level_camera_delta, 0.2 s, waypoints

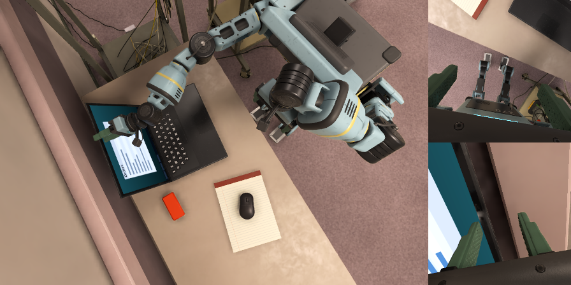R -418 957 184, -90 22 -38, -21 -98 -8, 50. L 164 723 212, 0 100 0, -65 0 76, 110. Camera 1225, 0 98 17, 100 0 0

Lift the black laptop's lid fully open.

R500501500500500500500 L500500500
